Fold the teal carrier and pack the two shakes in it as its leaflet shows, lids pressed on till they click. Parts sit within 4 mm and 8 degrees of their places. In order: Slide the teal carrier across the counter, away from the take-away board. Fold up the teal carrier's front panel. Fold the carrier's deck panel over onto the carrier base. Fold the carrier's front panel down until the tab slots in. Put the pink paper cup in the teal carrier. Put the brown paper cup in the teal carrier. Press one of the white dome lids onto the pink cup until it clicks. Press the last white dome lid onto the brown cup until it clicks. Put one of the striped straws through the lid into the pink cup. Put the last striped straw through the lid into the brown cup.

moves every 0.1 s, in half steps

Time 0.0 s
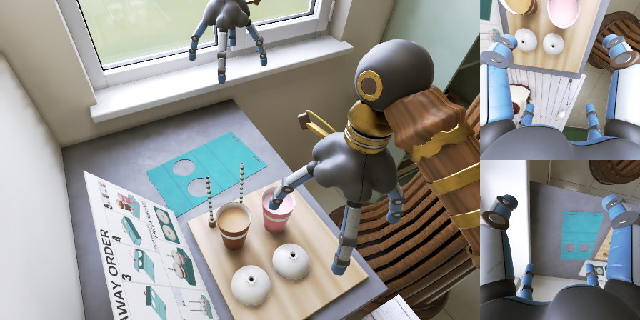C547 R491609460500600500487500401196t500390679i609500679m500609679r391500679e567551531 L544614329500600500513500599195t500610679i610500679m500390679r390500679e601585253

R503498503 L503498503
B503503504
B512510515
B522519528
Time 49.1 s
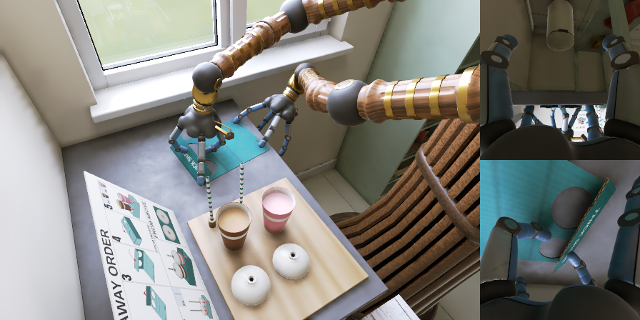C547 R463675425480598496404479481052t500465665i644500660m500536666r354500658e547594505 L521691462443571459582550472195t500610679i610500679m500390679r390500679e566602395

R481490482503500491500e467480471
R461492466502500486500e449476441
R445498456505500480500m500499500e437474413
R458508466505500477500m500499499e445478413 Lm501523506
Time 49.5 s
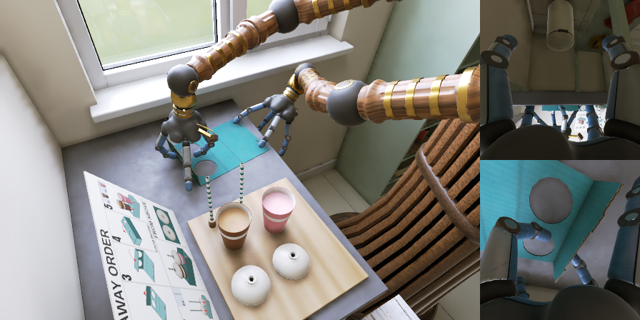C547 R455674418492600498402492481052t500465665i644500660m500537667r354500658e536589493 L521691462443571459582550472195t500610679i610500679m500390679r390500679e566602394

R481520482504500479500 Lr539504507
R497524497504500481500t500499500 Lr538504507
R507522504504500484500m500500499
R513514507503500491500
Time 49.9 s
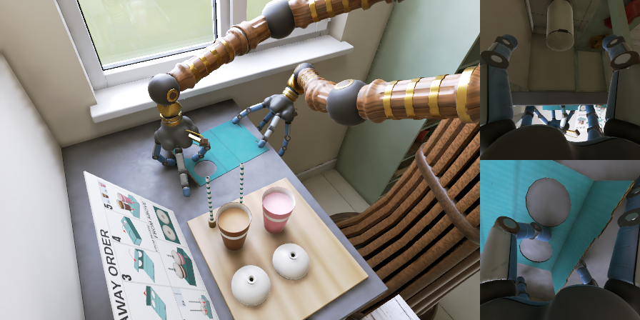C547 R455679418506600501402506481052t500464665i644500660m500536666r354500658e530588481 L520691462443571459582550472195t500610679i610500679m500389679r390500679e566601395

R514504508
R514492508
R513480510500500503500
R513470510499500507500i502500498 Lm502524507
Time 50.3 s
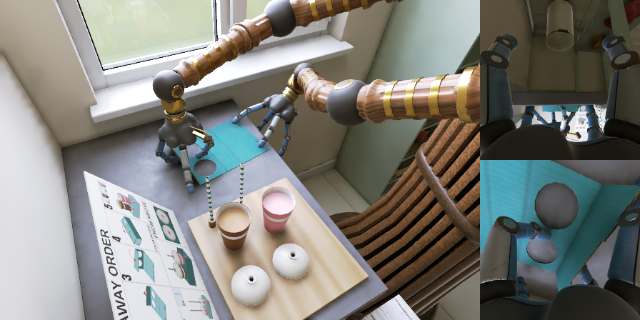C547 R458676420505600501402505481055t500464665i644500659m501538666r354500658e532588485 L520691462443571459582549472195t500610679i610500679m500389679r390500679e566601395

R516462509498500514500i504500497m499498499e516492550
R520456514498502517500m498496499 Lr538505508
R527452520496500519500i502500498 Lm502525506
R536452526495500517500m497493498
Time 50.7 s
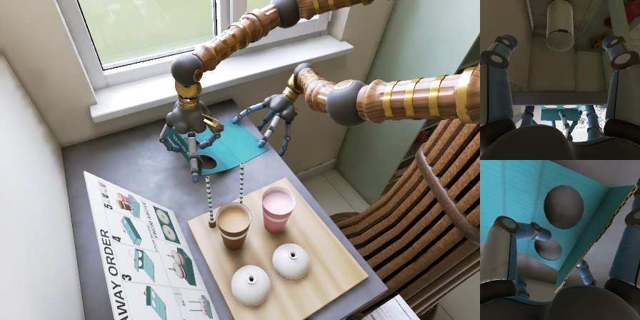C547 R462666423491600498402490480060t500464665i646500657m504544669r354500658e538587498 L520691462443571459582549472195t500610679i610500679m500390679r390500679e566602395

R543458530496502516500m495490496
R548468534498502514500m494486494e549502568
R552478538499502513500m493481492e550502564 Lm502525507
R545486534499502510500m493479491
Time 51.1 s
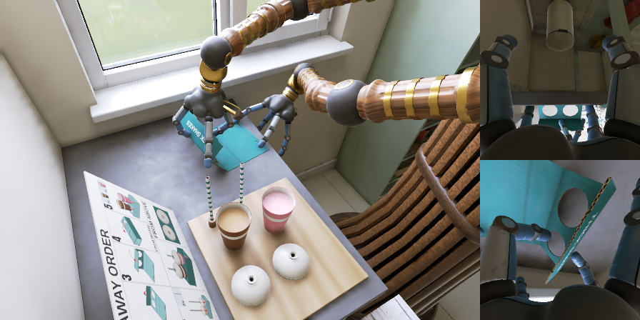C547 R471658430477597496405477481059t500464665i646500657m503542667r354500658e548587514 L520691462443571459582549472195t500610679i610500679m500390678r391500679e566602395

R533494526499500504500m492481492 Lr537505508
R512508508500500497500m493483494
R486516489503502491500
R464524471504502484500m497494501
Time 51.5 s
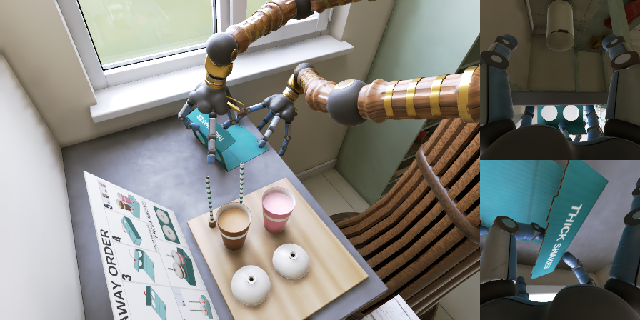C547 R471657430478597496404477481042t500464665i646500657m496525657r354500658e551588516 L520691462443571459582549472195t500610679i610500679m500389678r390500679e566602394

R449530461504500481500m499499504
R452518463505500477500m500503507 Lm503526507
R461496471506502473500m500505507e437470427
R475454482503502473500t500501499m501505505e442450442
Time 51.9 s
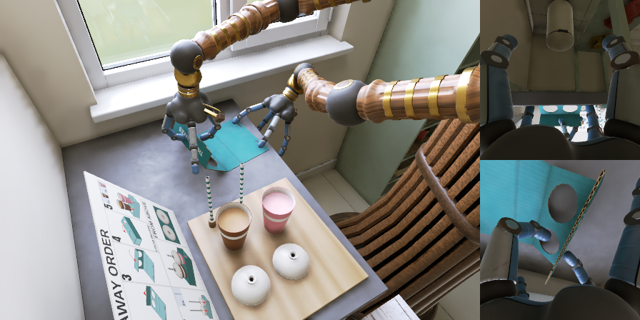C547 R462658423496600499402496481046t500464665i646500657m496529664r354500658e537584500 L520691462443571459582549472195t500610679i610500679m499390678r390500679e566602395

R488418489503500473500m503506502
R486416489505500474500m504506501
R477430481506500473500 Lm503527508
R475448480505500477500
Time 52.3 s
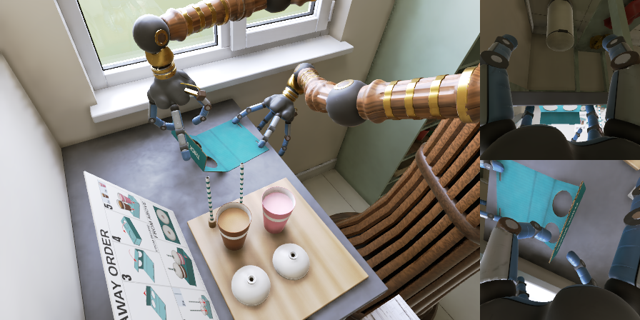C547 R458641420516599502403516481051t500465664i646500657m500535666r354500658e527572488 L520691462443571459582549472195t500610679i610500679m499390679r390500679e566602394

R483468484502500486500 Lr538506508
R493484493503500494500
Lm503527507
hold
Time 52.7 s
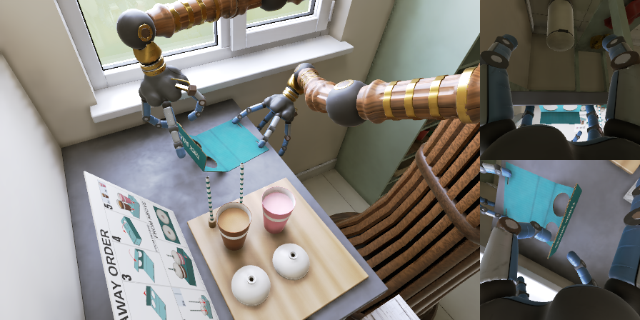C547 R457638419521598504404521482051t500465664i646500657m500536666r354500658e523568482 L520691462443571459582550472195t500610679i610500679m500390679r390500679e566602394

R501502499500500500500
hold
Rt500508502i489500509m500498503r510500508
Rt500527507i454502528m500500514r546501528
